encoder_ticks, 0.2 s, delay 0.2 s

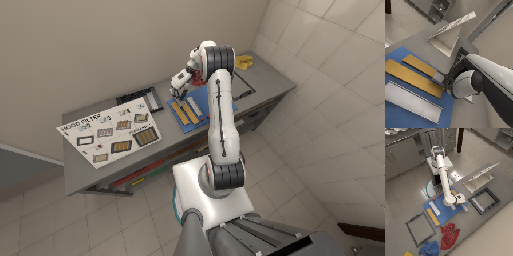R joints 11 48 76 -116 -90 80, 661 9 939, 1 3 -100, -16 99 2, 0, tips 22 58 176, 34 75 178, 10 76 177, -14 59 81, -31 59 73. Torso joints 591. Base. Camera 6 136 1640, 47 -15 -87, -31 -95 0
2174,2590,2908,724,1028,2957,0,22,58,176,34,75,178,10,76,177,-14,59,81,-31,59,73,591,0,0,2048

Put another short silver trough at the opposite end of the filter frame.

2080,2630,2838,746,1079,3012,0,25,84,165,31,63,173,8,63,171,-15,60,80,-30,59,73,591,0,0,2048
